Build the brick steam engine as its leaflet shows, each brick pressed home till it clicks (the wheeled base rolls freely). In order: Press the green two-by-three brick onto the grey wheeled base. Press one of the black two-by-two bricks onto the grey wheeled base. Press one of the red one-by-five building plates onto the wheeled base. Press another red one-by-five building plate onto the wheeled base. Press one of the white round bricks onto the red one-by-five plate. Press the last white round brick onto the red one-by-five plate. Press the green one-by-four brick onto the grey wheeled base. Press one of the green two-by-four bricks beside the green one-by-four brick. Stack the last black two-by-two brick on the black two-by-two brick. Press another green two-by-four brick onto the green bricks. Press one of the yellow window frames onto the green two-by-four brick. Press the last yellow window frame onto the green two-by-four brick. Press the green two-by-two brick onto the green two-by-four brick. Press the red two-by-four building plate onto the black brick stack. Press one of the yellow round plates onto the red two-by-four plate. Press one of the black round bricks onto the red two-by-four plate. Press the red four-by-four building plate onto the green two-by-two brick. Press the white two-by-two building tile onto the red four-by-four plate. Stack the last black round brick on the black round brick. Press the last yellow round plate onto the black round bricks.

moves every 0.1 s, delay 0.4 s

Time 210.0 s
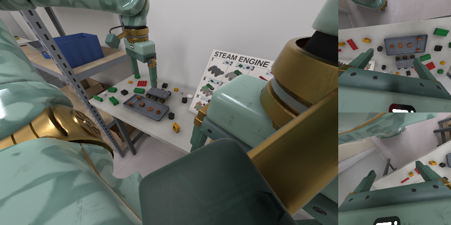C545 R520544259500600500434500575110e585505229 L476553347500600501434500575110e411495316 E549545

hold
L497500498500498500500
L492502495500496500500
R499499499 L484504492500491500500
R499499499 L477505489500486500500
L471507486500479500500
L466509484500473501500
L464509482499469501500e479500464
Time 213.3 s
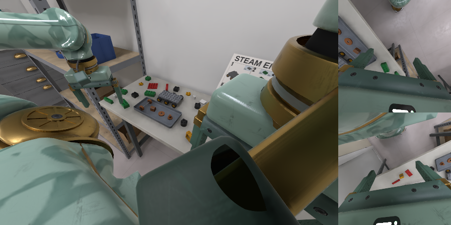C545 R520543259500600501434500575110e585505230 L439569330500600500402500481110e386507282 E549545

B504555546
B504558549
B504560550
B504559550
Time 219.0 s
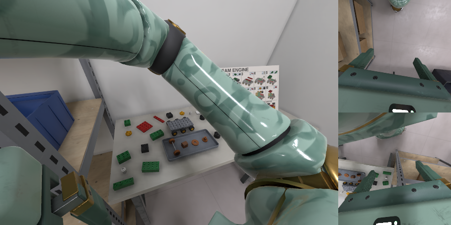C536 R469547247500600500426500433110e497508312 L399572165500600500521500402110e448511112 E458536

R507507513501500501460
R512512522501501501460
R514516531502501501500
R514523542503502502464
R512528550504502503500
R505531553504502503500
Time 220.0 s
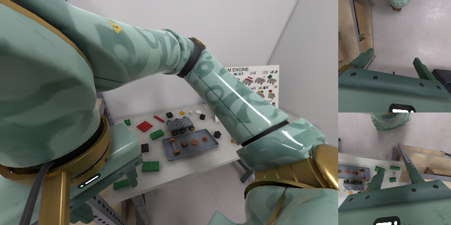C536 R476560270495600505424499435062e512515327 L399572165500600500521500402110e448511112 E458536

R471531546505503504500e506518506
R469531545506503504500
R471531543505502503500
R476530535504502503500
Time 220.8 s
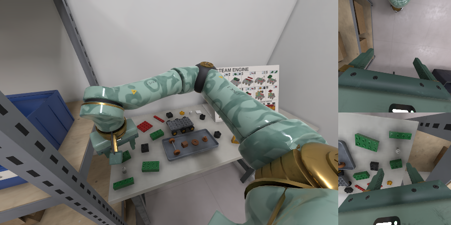C536 R458587310488598517419500441062e527531338 L399572165500600500521500402110e448511112 E458536

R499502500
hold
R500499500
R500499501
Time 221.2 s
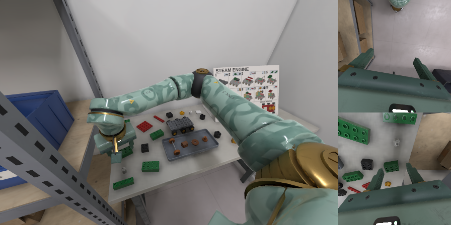C536 R454595316486597519418500442062e525536338 L399572165500600500521500402110e448511112 E458536

R500499506499502499500
R501499512497504498500
R502499521493506496500
R502500528490509494500
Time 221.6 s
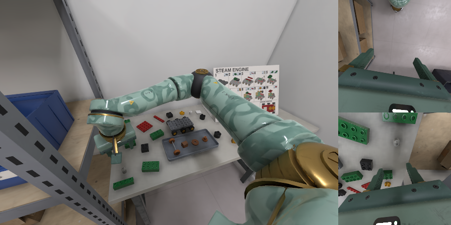C536 R453595316486597520419500442062e525536338 L399572165500600500521500402110e448511112 E458536

R502502530489510494500
R502505526490509495500
R502507518493507496500
R501507510496504498500
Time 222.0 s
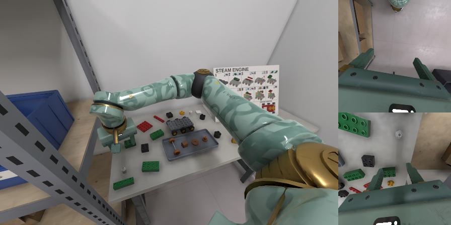C536 R454595323492599513415500448062e527536339 L399572165500600500521500402110e448511112 E458536

R501504504
R501501501
hold
hold
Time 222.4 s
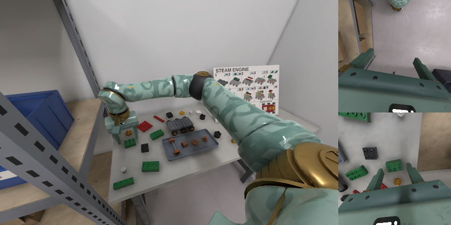C536 R454597332500600500409500458062e527538339 L399572165500600500521500402110e448511112 E458536

hold
hold
R500499499
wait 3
R500501500
R500503500
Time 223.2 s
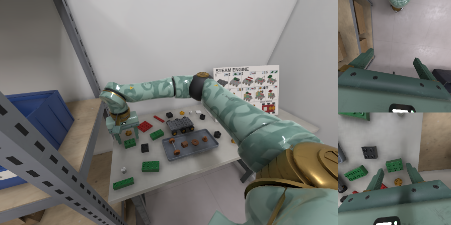C536 R454598333500600500409500459062e527539339 L399572165500600500521500402110e448511112 E458536

R500505501
R500505501
R500505501
R500505500
R500505500
R500505500
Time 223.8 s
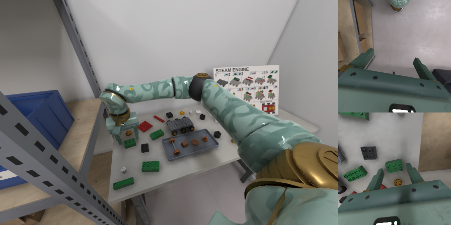C536 R454599333500600500409500459062e527540339 L399572165500600500521500402110e448511112 E458536

R500505500500501500500
R501505500
R501505500
R500504500
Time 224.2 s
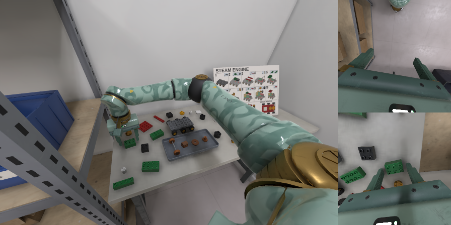C536 R454602333500600500409500459062e526541339 L399572165500600500521500402110e448511112 E458536

R500503500
hold
hold
R500499499500500500460
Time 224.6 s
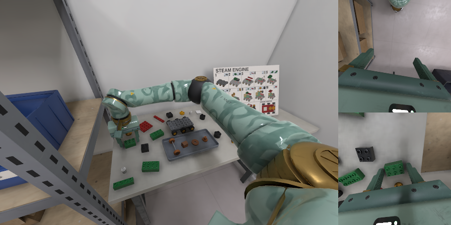C536 R454604333500600500409500460062e526542339 L399572165500600500521500402110e448511112 E458536

R500499499500500500460
R500499500500500500490
R501499500500500500490
R501499500500500500490
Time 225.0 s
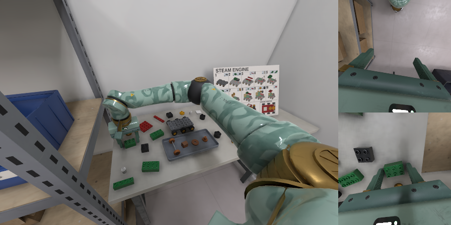C536 R454605333500600500409500460062e526543339 L399572165500600500521500402110e448511112 E458536

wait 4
R500495500
R502490501
R510483504
R521479509
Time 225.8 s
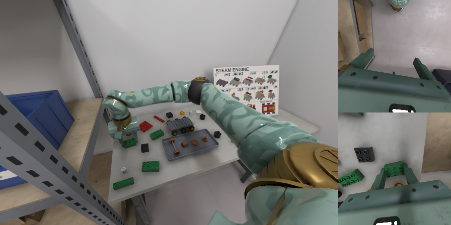C536 R454605333500600500409500460046e526543339 L399572165500600500521500402110e448511112 E458536

R537480516500501500500
R550485522500502499500e549493506
R557487526500502499500e556496503
R559489527499502499500
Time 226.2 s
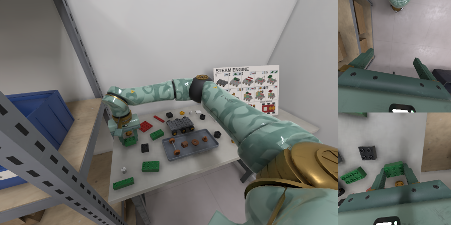C536 R456601334500600500409500459046e528540339 L400572165500600500521500402110e448511112 E458536

R559490527499502499500
R561490528500503499500
R560491527
R557494525500502499500
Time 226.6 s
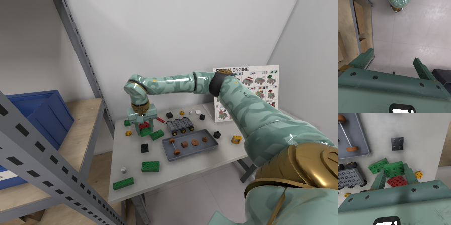C536 R475594343499600500408499461046e548537342 L399572165500600500521500402110e448511112 E458536

R548501522
R537508517500501499500
R520512509
R508512503
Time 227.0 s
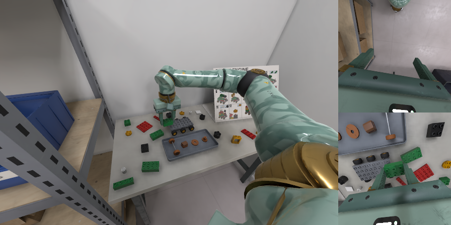C536 R500590355499600500407499464046e571536338 L399573165500600500521500402110e448511112 E458536

R502507501
R500502500
hold
hold
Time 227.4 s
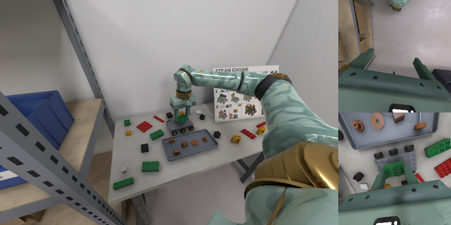C536 R515593362500600500406500466046e582538334 L399572165500600500521500402110e448511112 E458536

R500500500
R499501501
R499502502
R500504502
R501504501
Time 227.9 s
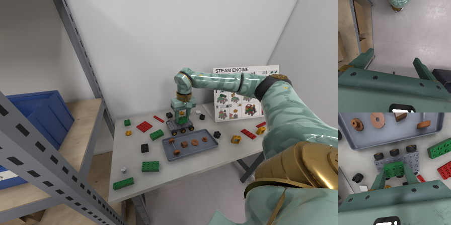C536 R516595362500600500406500466046e583539334 L399573165500600500521500402110e448511112 E458536

R500503501
R500502501
R500503502
R501505501500501500500
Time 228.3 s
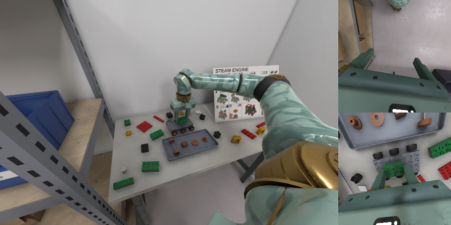C536 R516596363500600500406500466046e582539334 L399573165500600500521500402110e448511112 E458536

R501507500
R501509499
R501511500
R501510500
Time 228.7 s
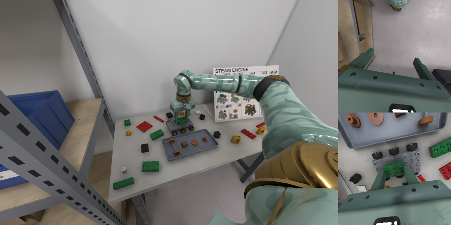C536 R515597364500600500406500466046e582540334 L399573165500600500521500402110e448511112 E458536

hold
R502509500
R502509500
hold
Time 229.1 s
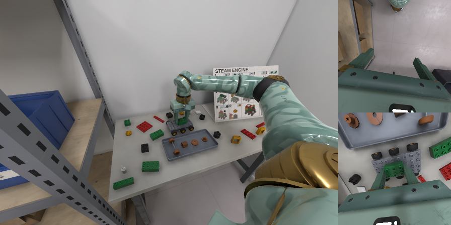C536 R515598364500600500406500466046e582540335 L399573165500600500521500402110e448511112 E458536

hold
hold
R502510500
hold
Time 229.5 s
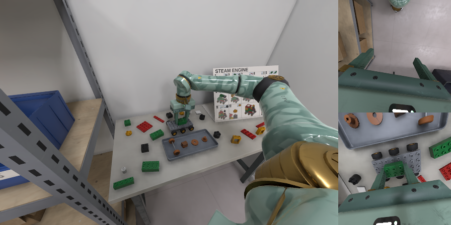C536 R515598364500600500406500466046e582540335 L399573165500600500521500402110e448511113 E458536

hold
R502505500
R502501500500500500510
R501500500
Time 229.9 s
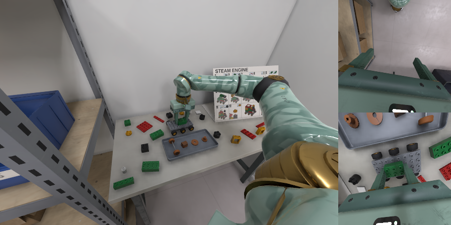C536 R515598364500600500406500466046e582540335 L399573165500600500521500402110e448511113 E458536

hold
R500499499
R500498499
R500495500
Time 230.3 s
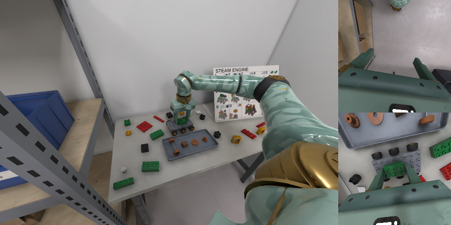C536 R516598363500600500406500466056e582540334 L399572165500600500521500402110e448511112 E458536

R500491500
R497483497
R492478493500501500490
R479483483500502500500
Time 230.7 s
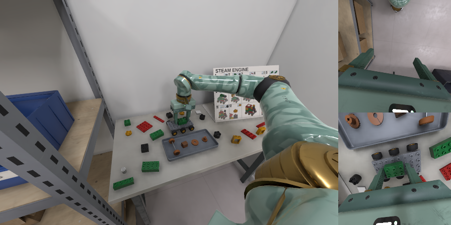C536 R516597363500600500406500466056e582540334 L399572165500600500521500402110e448511112 E458536

R467491472500502500500
R460499465500503499500
R458503463499504500500
R457506463499504500500
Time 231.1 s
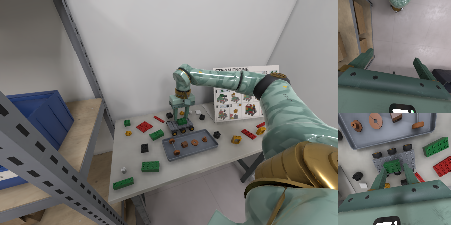C536 R513590361499600500406500467046e581538334 L399572165500600500521500402110e448511112 E458536

R458506464500504500500
R458507464500504501500
R460508466500503501500
R467510471500502501500
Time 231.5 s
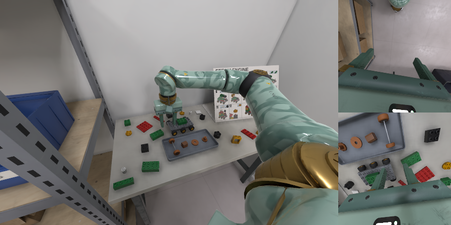C536 R496590347500600500404500472046e570537339 L399572165500600500521500402110e448511112 E458536

R475512478499502501500
R485512487
R493510494
R498506498
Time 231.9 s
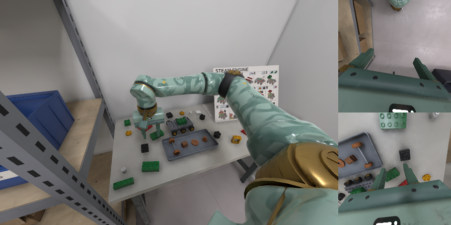C536 R478593332501600501403501477046e552538342 L399572165500600500521500402110e448511112 E458536

hold
hold
hold
R500501500
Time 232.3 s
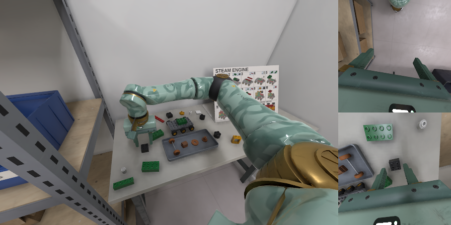C536 R473598327500600500402500478046e544541342 L399572165500600500521500402110e448511112 E458536

R500503500
R500505500
R500505500
R500505500
R500505500500501500500
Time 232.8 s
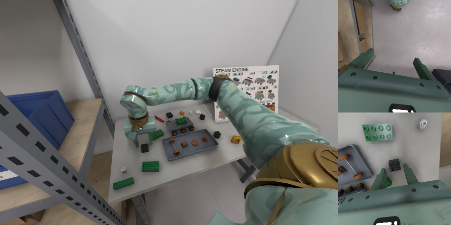C536 R473599327500600500402499478046e544542342 L399573165500600500521500402110e448511112 E458536

R500506500
R500506500
R500505500
R500505500
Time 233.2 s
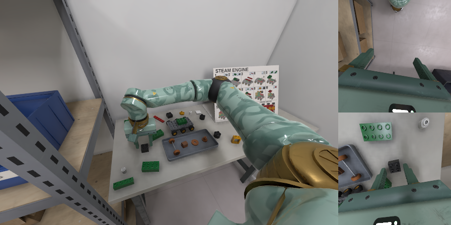C536 R472601327500600500402500478046e544543342 L399573165500600500521500402110e448511112 E458536

R501505500
R501505499
R501503499
R500501500
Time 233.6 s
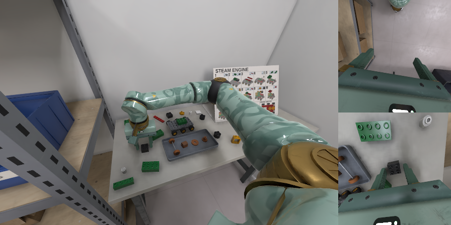C536 R472603327500600500402500479046e543544342 L399573165500600500521500402110e448511112 E458536

hold
R500500500500500500460
R500500500500500500460
R500500500500500500460
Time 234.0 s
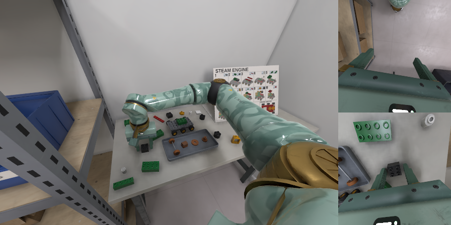C536 R472605327500600500402500479046e543545342 L399573165500600500521500402110e448511112 E458536

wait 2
R501499499501500500469
hold
R500499500500500500500
hold
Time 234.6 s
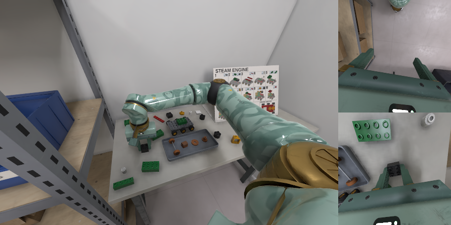C536 R472606327500600500402500479031e543545342 L399573165500600500521500402110e448511112 E458536

hold
hold
R501496500
R501490500500501500500
